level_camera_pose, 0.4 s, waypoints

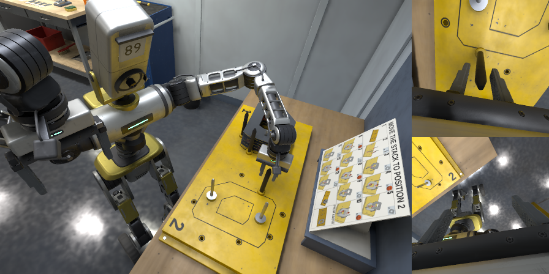R -224 348 260, 0 100 0, -74 0 -68, 110. L 260 694 510, -1 100 -1, -89 0 45, 38. Base. Camera 814, 3 70 71, 100 -4 0
R444587315500600500426500432110 L565674378499600499411500545038 B500500500

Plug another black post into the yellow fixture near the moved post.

L565660380499600499408500539038
